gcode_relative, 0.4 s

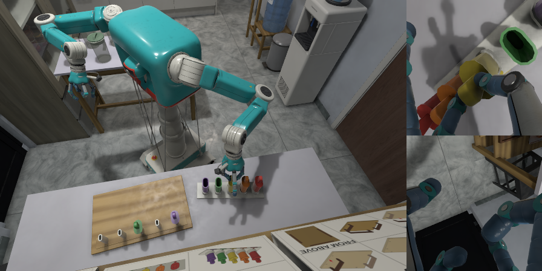R 381 -109 993, 39 18 -90, 92 1 39, 57, tips 0 -50 123, 19 0 91, 0 20 123, -19 0 91. L 107 633 914, 17 28 -94, 76 -65 -5, 5, tips 0 9 122, 75 0 122, 0 -10 122, -85 0 117. Base. Camera 434 824 1732, -38 -43 -82, -75 66 0

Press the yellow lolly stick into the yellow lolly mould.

T2 G91 G1 X-0.2 Y-0.4 Z-13.9 A0.0 B0.0 C0.0 S0.0
